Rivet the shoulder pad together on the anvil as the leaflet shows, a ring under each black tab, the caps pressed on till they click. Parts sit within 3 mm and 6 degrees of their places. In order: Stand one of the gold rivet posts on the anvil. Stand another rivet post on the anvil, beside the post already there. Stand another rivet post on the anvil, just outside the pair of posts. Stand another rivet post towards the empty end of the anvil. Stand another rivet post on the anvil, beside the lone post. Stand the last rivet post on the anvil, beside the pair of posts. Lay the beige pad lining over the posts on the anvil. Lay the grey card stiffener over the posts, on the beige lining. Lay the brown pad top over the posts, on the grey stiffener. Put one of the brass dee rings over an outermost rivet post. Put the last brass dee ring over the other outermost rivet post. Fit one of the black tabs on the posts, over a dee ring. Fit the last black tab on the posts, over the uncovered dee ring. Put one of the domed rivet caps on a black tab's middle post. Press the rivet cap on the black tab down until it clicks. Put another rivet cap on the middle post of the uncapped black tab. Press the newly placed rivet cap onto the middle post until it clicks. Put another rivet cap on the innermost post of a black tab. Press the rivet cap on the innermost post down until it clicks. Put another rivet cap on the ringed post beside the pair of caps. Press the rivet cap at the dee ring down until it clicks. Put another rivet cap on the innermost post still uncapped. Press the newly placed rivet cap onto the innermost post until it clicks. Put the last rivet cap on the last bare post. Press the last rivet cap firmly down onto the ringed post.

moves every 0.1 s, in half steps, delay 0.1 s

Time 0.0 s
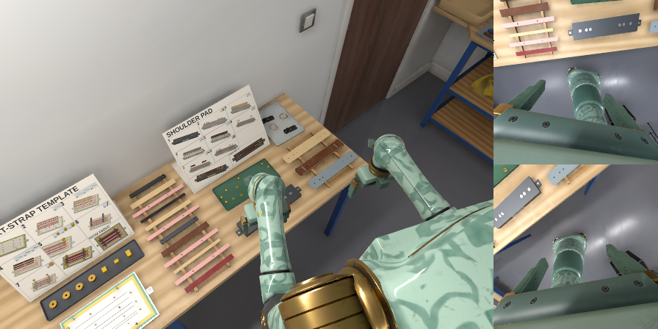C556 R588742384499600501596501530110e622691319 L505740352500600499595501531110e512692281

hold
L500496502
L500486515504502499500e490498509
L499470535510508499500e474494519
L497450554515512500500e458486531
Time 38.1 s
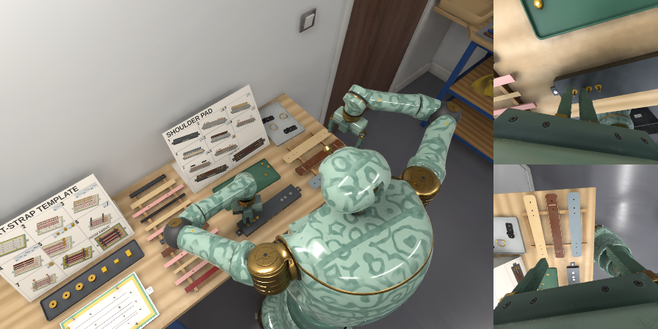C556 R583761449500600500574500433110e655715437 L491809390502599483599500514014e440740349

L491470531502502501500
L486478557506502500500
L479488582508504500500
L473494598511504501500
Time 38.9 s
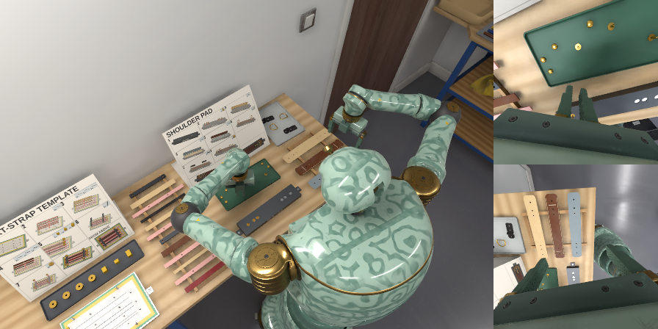C556 R583761449500600500574500433110e655715437 L483804418501600492599499510014e447737360

L482522566511504501500
L487532545509502502500
L494534524
L498530509504500501500
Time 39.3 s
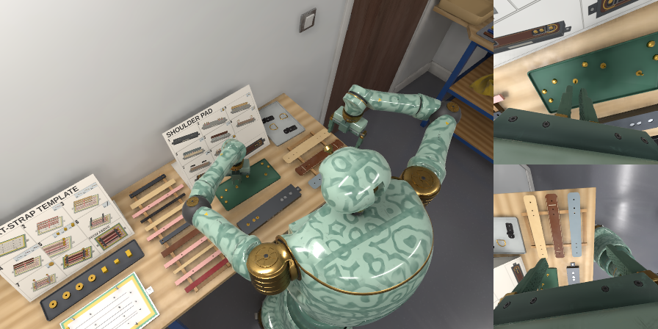C556 R583761449500600500574500433110e655715437 L479808432500600498600500508014e454741367

L500520500
hold
hold
hold
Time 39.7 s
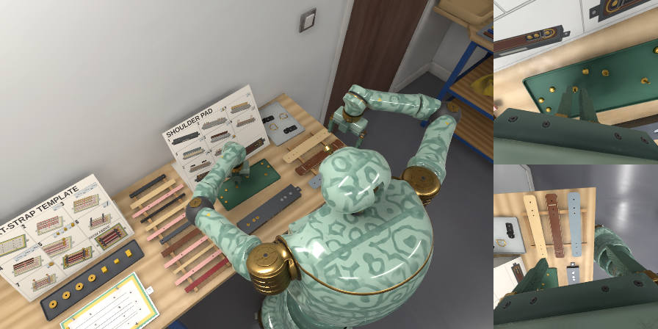C556 R583761449500600500574500433110e655715437 L479812433500600500600500508014e455743367

L500510498
L500522498502500500500
L501520498
L502510500
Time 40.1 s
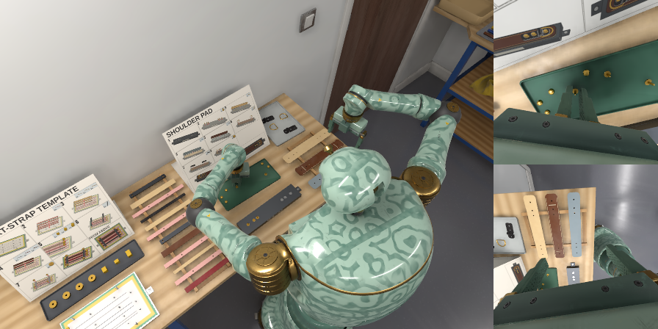C556 R583761449500600500574500433110e655715437 L479815433500600500600500508014e456744366

hold
hold
L500500498500500500486
hold
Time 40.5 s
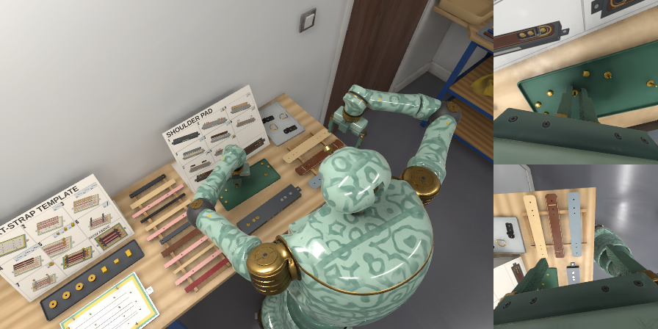C556 R583761449500600500574500433110e655715437 L479816433500600500600500508014e456745366

hold
hold
hold
hold
L500488500
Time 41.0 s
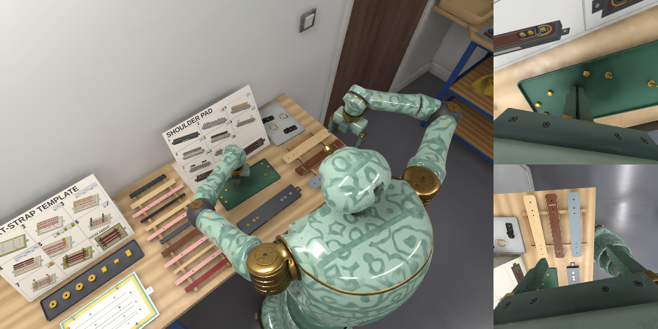C556 R583761449500600500574500433110e655715437 L479816433500600500600500508003e456745366

L500478500
L500466500
L503458497498500500500
L522452490496500499500
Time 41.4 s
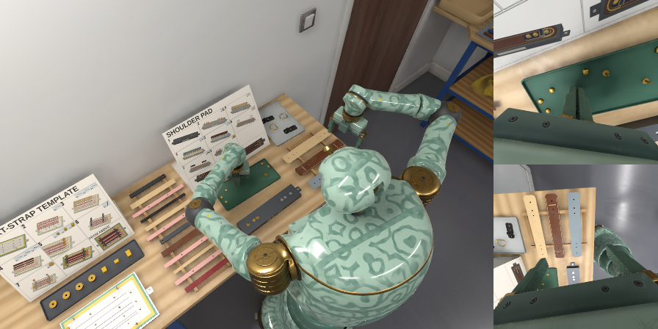C556 R583761449500600500574500433110e655715437 L479812433500600501600500508003e455743366

L547450482492498500500
L578464472490498501500
L601480466489498499500
L612492461489496499500
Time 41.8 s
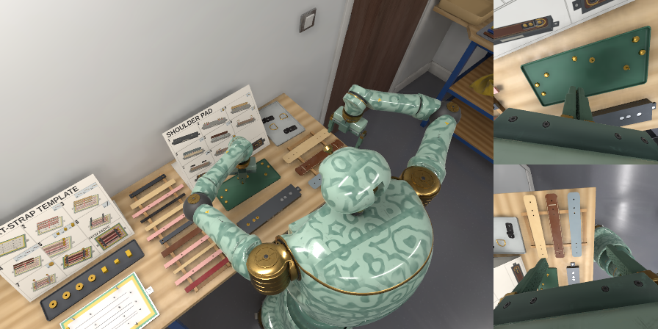C556 R583761449500600500574500433110e655715437 L488803430500600496600500509003e455738369

L614498461487496499500
L608500462489498499500
L598502465491498498500
L581512471491498498500
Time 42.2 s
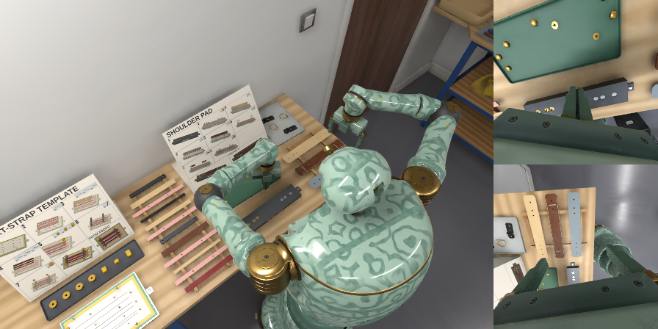C556 R583761449500600500574500433110e655715437 L512802422501599489599501511003e463737376

L561522479493498498500
L534528487496498499500
L513530495498498499500
L503520497
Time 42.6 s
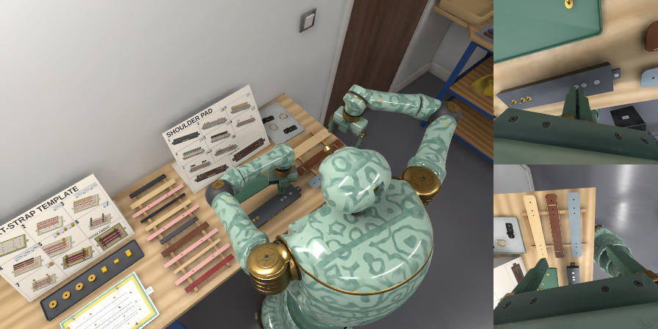C556 R583761449500600500574500433110e655715437 L525806418502599483599501513003e471739380

hold
hold
hold
L502510491
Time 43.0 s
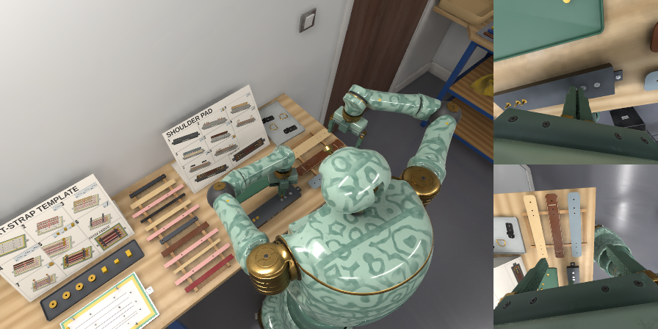C556 R583761449500600500574500433110e655715437 L526809417502599483599500514003e471741379

L502522485
L503520489
L501512498
L500506500
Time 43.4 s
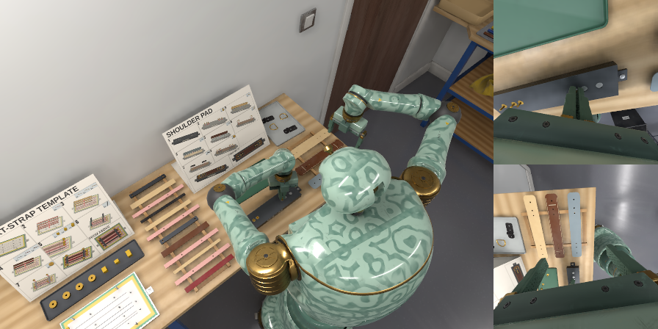C556 R583761449500600500574500433110e655715437 L526812416502599483599500513003e472744379

L499504502
hold
L499502504500500500511
hold
